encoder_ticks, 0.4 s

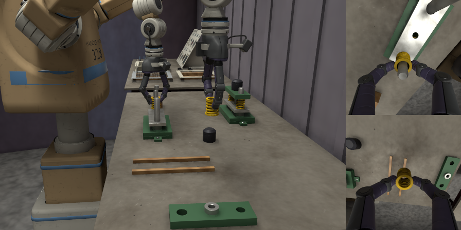R joints 135 36 -125 106 -74 31 -121, 384 -304 175, 0 0 -100, 8 -100 0, 25, tips 0 -19 145, 0 22 146. L joints 120 -1 -108 118 -60 17 -122, 273 59 89, 0 0 -100, -87 -49 0, 25, tips 0 21 146, 0 -21 146. Torso joints 484. Base. Camera 214 -995 360, 11 95 -30, 99 -11 0
3584,2458,623,3258,1206,2395,675,25,0,-19,145,0,22,146,3413,2037,819,3390,1360,2237,664,25,0,21,146,0,-21,146,484,0,0,2048

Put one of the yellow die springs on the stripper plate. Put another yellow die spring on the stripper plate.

3584,2458,623,3258,1206,2395,675,10,0,-5,140,0,0,138,3397,2030,807,3386,1364,2218,663,10,0,7,141,0,1,138,484,0,0,2048
